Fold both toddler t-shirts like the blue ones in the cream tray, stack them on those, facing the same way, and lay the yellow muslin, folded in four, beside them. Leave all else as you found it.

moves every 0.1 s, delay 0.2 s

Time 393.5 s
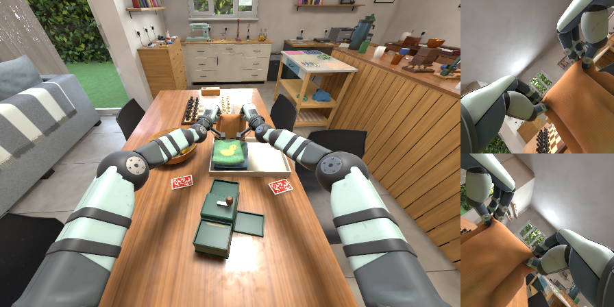C543 R516595417476560577487420558002t513528604i518542606m504543607r489541603e559566304 L486596417523560576487580441001t514470604i518456606m503457608r489462602e443565304 E500542

R501510486495499499500 L500510486496501501500
R500509487495499498500 L500509487495501501500
R501508488496500498500 L500508488495500501500
R500506490497500499500 L500506490496500501500
R500504493497500500500 L501504493497500501500
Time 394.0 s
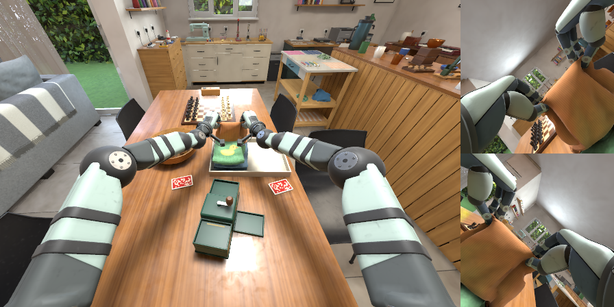C543 R516602411477567571484426565002t513528604i518542606m504543607r489540603e563561303 L486602411523567570485574435001t514471604i518456606m503457608r489462602e440560303 E500542

R500502496 L500501496
hold
hold
hold
hold
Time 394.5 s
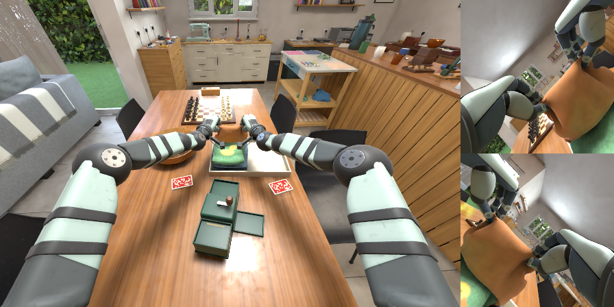C543 R516604409477569568484428568002t513528604i518542606m504543607r489540603e564560303 L486604409522570568484571432001t514471604i518456606m503457608r489462602e439559302 E500542

R500498499 L500499499
R500498500 L500499500
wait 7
R500500498 L500499498
R500502496499500499500 L500501496499500500500
R500504493498500499500 L500504493498501501500
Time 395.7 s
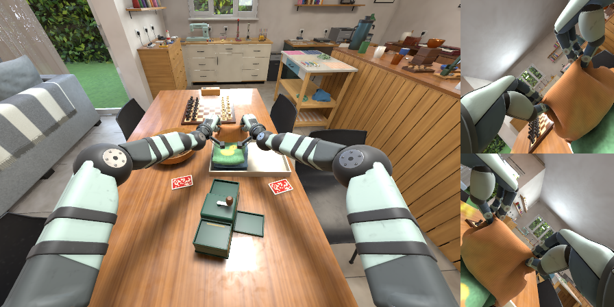C543 R516604409477569568483428568002t513528604i518542606m504543607r489540603e564561303 L487604409522570568484571432001t514471604i518456606m503457608r489462602e439560302 E500542

R500506489497499499500 L500506489497501501500
R500508487496499499500 L500508487496500501500
R501508486495499498500 L499509486495500501500
R500509486494499498500 L500509486495501501500
R500509486494500498500 L500508486495501502500
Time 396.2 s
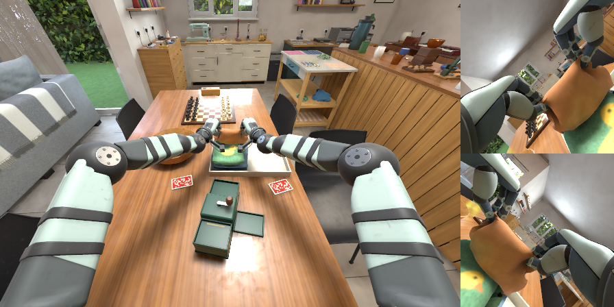C543 R516607404478574564481433572002t513528604i518542605m504543607r489540603e566558302 L487608404521574563482567428002t514471604i518456606m503457608r489462602e437557302 E500542

R500509486495500498500 L500509487495500502500
R500509486495499498500 L500509486494500502500
R500509486494499499500 L500509486494501501500
R500509487494499499500 L500509487494501501500
R500509486494499498500 L499510487494501502500
